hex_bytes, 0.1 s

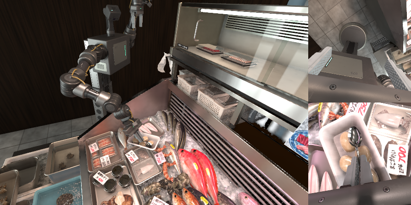R -36 681 622, 54 82 -19, -56 17 -81, 6. L -113 125 1189, 0 100 0, -33 0 -94, 110. Camera 877, 4 55 84, 100 -6 0

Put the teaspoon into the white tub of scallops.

7F77FF812800800800FF3800800800800800800000
